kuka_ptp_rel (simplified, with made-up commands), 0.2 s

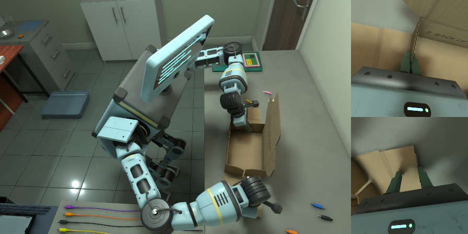R joints 132 50 -90 87 -83 91 32, 587 -310 25, 0 8 -100, 9 -99 -8, 43. L joints 136 25 -96 113 -114 87 95, 549 70 30, 51 4 -86, 9 -100 0, 2. Torso joints 248. Base. Camera 503 -645 927, -28 59 -76, 94 33 -9

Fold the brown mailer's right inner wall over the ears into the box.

R: PTP_REL {A1 1.04, A2 -0.51, A3 0.59, A4 -0.36, A5 0.62, A6 1.38, A7 0.37}
R: GRIP(41.8)
L: GRIP(0.1)
